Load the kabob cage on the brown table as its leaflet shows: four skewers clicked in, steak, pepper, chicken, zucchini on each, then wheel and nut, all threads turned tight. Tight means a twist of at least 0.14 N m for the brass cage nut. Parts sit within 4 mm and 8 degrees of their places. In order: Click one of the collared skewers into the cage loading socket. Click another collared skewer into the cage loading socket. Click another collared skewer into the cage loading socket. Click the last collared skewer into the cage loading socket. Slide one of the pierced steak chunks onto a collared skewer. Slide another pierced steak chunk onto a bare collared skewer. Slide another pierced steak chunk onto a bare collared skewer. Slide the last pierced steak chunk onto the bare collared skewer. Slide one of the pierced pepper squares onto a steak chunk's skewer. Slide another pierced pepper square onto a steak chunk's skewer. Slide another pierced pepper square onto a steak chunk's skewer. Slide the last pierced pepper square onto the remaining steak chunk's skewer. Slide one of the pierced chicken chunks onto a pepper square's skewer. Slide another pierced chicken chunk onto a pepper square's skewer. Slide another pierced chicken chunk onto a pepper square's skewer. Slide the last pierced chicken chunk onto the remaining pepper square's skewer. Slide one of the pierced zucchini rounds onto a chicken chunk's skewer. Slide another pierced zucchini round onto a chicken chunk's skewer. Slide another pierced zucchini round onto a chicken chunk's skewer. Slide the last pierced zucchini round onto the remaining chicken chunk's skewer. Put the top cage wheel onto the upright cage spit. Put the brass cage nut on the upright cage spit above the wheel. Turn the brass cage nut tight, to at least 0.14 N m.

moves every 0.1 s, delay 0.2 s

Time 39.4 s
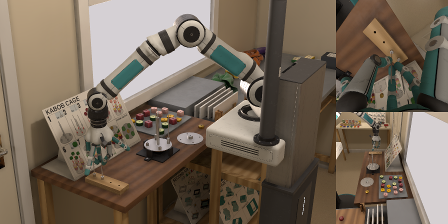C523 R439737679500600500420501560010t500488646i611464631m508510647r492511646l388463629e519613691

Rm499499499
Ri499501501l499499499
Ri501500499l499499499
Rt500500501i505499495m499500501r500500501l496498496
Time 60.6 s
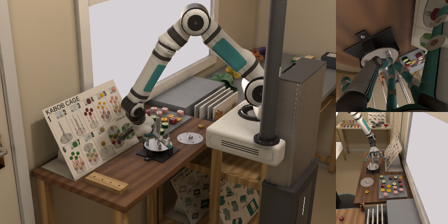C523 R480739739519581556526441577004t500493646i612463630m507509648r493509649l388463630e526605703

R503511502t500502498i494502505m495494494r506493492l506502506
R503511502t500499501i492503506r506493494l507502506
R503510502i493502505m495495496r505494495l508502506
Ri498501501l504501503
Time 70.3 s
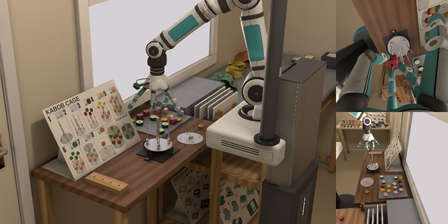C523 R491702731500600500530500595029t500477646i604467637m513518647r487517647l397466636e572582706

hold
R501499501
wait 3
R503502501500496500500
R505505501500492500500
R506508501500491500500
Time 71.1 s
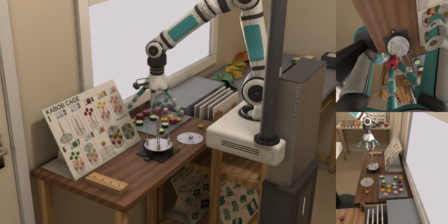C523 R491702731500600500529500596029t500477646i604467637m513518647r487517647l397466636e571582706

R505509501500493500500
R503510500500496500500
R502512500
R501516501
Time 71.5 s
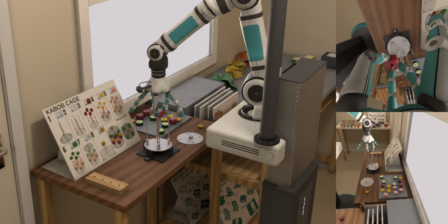C523 R493706731500600500518500598029t500477646i604467637m513518647r487517647l397466636e570582707

R501521501501500500500
R501529500504500501500
R502536498506500501500
R502539498507500501500
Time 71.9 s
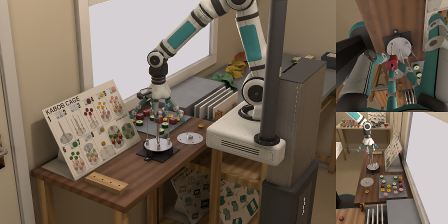C523 R492715731500600501517499598029t500477646i604467637m513518647r487517647l397466636e563584709

R501538499506500501500
R502531500t500502499m498497498
R502521500
R502510501
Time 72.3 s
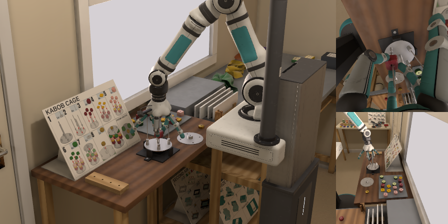C523 R492732731500600510517490598029t500477646i604467637m513518647r487517647l397466636e551588710

hold
R501499500
hold
R501499500501500500500m499499499r501498499
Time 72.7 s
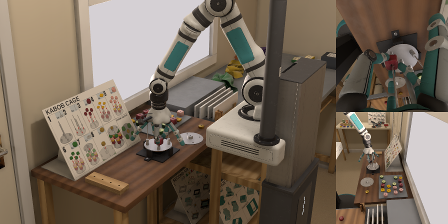C523 R493736731499599510517490598029t500477646i604467637m513517647r487517647l397466636e549590711

Rt500501500m500499500r500499500
R501499500502500500500t500499500m500501500r500501500
Rr500501500
Rt500499500m500501500r499501500
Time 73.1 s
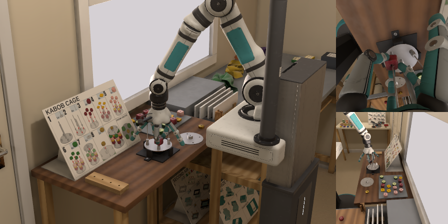C523 R493736731499599511517489598029t500476647i604467637m514518647r487517647l397466636e549590710

Rt500499500m501501500r499501500
R502497501t500497500m502502500r498502500
R502486500i502499498m502503500r498503500l498499499
R501472500t500499500i505498496l494498496
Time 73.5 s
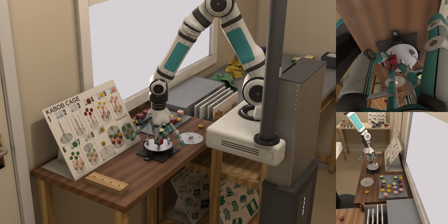C523 R492736731499599512517488598032t500475647i604467637m514519647r486519647l397466636e549589710

R502463500i507497494l493498495
R502458501i506498495l495499495
R501456501
R501457501i502499498l497499497
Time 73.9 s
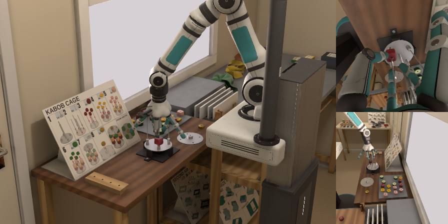C523 R493723731499599512517488598037t500473647i609465632m516521647r484521647l390464632e561584707

R502463507500498500500i502499498l496499496
R504471516499495499500l496499496
R507487532498490498500l496499496
R510501546498486498500l498499498
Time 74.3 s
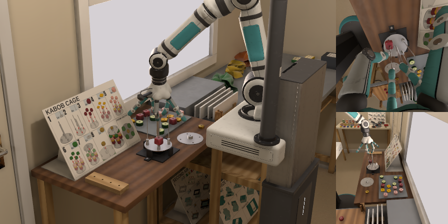C523 R493706733499599512515488598038t500473647i612463630m516521647r484521647l390464632e573582705

R511510551498485498500
R511512551499484498500l497499497
R511513551499484499500
R511514550498484499500l496499496
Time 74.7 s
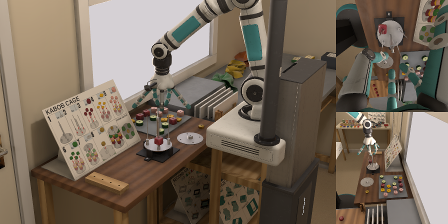C523 R497707752499600508494492599038t500473647i613463629m516521647r484521647l390464632e569583711

R511515550499484499500
R511516550499484499500
R511517549499484499500
R511518548499485499500
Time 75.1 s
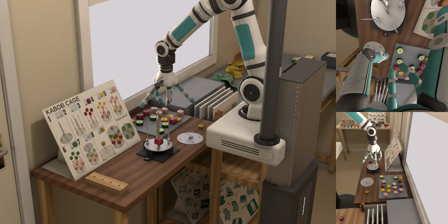C523 R501714774499600505470495595038t500473647i613463629m516521647r484521647l390464632e562587723

R511520547499485499500
R511522546499485500500
R510525543499486500500
R509528538499488500500
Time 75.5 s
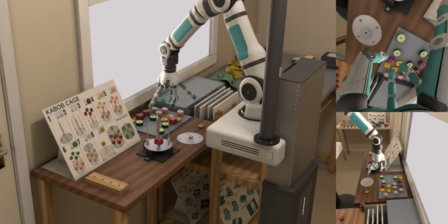C523 R505722795500600502448498586038t500473647i613463629m516521647r484521647l390464632e556595738

R506526525499492500500
R503520513500496500500
R502510504
R501502500
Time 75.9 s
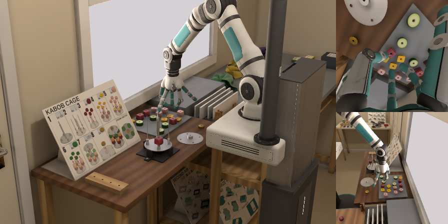C523 R508734809500600499436501577038t500473647i613463629m516521647r484521647l390464632e553603749

hold
hold
hold
hold
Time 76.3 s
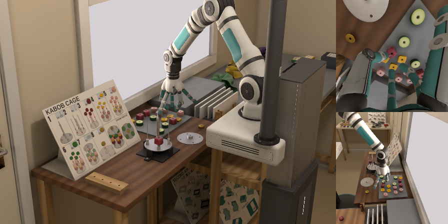C523 R508736810500600500436500576038t500473647i613463629m516521647r484521647l390464632e552603750

hold
R500499498
hold
R501499499
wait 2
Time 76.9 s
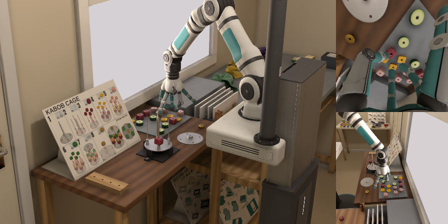C523 R508736810500600500436500576038t500473647i613463629m516521647r484521647l390464632e552603749

R501509500t500497500m501503500r499503500
R502520500
R502525500
R502524500m501501500
R502520499
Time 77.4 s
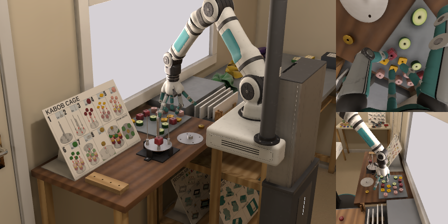C523 R508742810500600500436500576042t500471647i613463629m517524647r483524647l390464632e550607753

R501515499
R501508500
hold
hold
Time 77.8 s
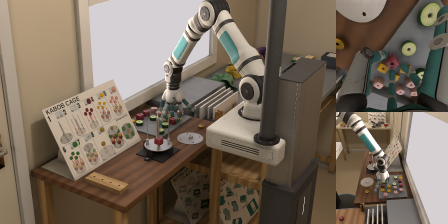C523 R509750810500600500436500576043t500470647i613463629m517524647r483524647l390464632e548611755

hold
Rt500504500m497496500r503496500l497499497
Rt500505500m497495500r504495500
Rt500505500m497495499r504495499
Rt500505500m496495499r504494499
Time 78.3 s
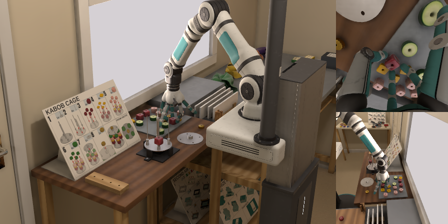C523 R509750810500600500436500576039t500472647i613463629m516523647r484522647l390464631e548611755

Rt500505500m496495500r503495500l498499498
Rt500501500r500499500
Rt500503498i498501502m499498498r502497498l499500499
Ri495502504m499499498l501500501
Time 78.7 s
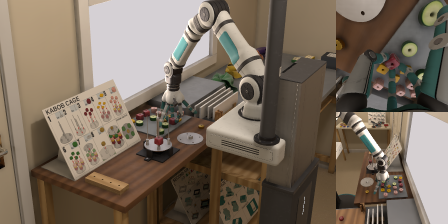C523 R509750810500600500436500576030t500477647i613463629m513518647r487518648l389464631e548611755

R501492499i494502505r502498498l502501501
R500477499i495502505r501498499l502501501
R499464496
R496456489500499500500i496501503l504501503
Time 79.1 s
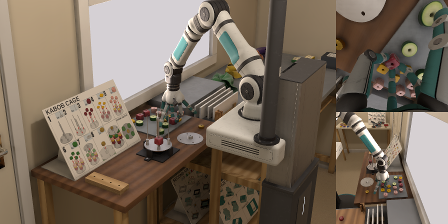C523 R509748810500600500436500576029t500477647i608465633m513518647r487518647l392465633e550608754

R492455478i500500499l503501503
R487459468500499500500
R485466461500498500500i499500500m500498499l502501502
R483470457
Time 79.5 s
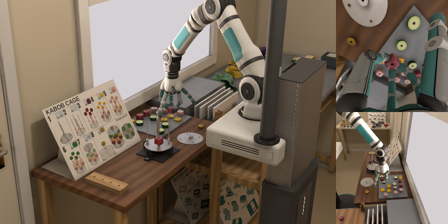C523 R506729803500600500435500576029t500477646i605466636m513518647r487518647l394466635e554597742

R482474455499498500500
R482476454499498500500
R482478454499498500500
R481480453499498500500
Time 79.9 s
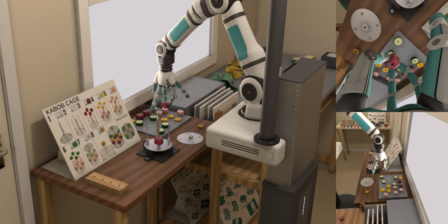C523 R498717784500600501433499574030t500477646i604466636m513518646r487518647l396466637e557590728

R481482452499498500500
R480483452499498500500
R481484452499498500500
R482485454499498500500
